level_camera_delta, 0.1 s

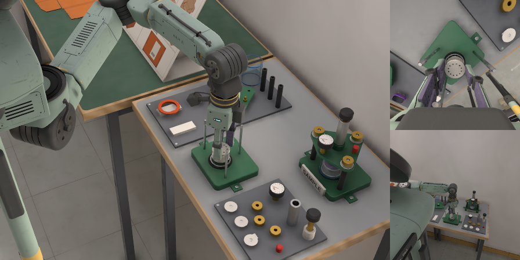R 71 941 926, 0 100 0, -35 0 -94, 42. Base. Camera 1005, 1 69 72, 100 -1 0

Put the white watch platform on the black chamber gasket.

R501502500500500500498
